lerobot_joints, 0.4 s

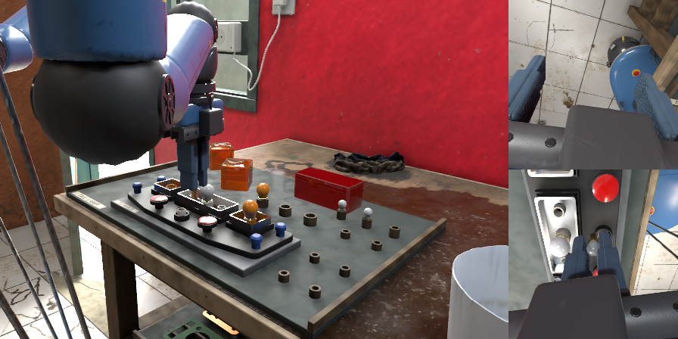R joints -34 -9 115 0 -106 119, 325 -49 100, 0 -1 -100, -100 -9 0, 13. L joints 35 8 104 0 -113 -35, 405 444 145, 0 0 -100, 0 -100 0, 94. Torso joints 710. Base. Camera -122 -510 320, 76 58 -30, 61 -79 3
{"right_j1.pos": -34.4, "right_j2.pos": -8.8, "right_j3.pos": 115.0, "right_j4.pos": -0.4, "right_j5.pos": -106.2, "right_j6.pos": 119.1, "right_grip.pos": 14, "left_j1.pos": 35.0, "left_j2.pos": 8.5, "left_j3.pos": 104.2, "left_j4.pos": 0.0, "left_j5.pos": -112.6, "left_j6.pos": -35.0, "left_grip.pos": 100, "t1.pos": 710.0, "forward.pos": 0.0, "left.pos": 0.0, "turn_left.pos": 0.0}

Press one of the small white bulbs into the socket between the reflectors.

{"right_j1.pos": -38.1, "right_j2.pos": -9.1, "right_j3.pos": 112.7, "right_j4.pos": 0.1, "right_j5.pos": -103.6, "right_j6.pos": 123.0, "right_grip.pos": 0, "left_j1.pos": 35.0, "left_j2.pos": 8.5, "left_j3.pos": 104.2, "left_j4.pos": 0.0, "left_j5.pos": -112.6, "left_j6.pos": -35.0, "left_grip.pos": 100, "t1.pos": 710.0, "forward.pos": 0.0, "left.pos": 0.0, "turn_left.pos": 0.0}
